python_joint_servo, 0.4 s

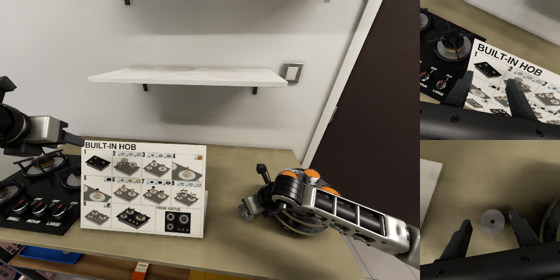R joints 30 51 -50 119 -144 72 40, 446 -197 67, 48 13 -87, 26 -97 0, 60. L joints 94 72 -79 120 -115 73 50, 507 303 326, 71 1 -71, 0 -100 -1, 53. Torso joints 464. Base. Camera 129 -12 540, 84 -12 -53, -14 -99 0
right.servo_j([0.530, 0.895, -0.878, 2.077, -2.506, 1.259, 0.704])
right.gripper.move(0.060)
left.servo_j([1.642, 1.257, -1.378, 2.088, -2.014, 1.266, 0.878])
left.gripper.move(0.053)
torso.move(0.464)
base.move(0.000, 0.000, 0.000)

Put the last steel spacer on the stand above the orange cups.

right.servo_j([0.495, 0.876, -0.898, 2.018, -2.550, 1.194, 0.692])
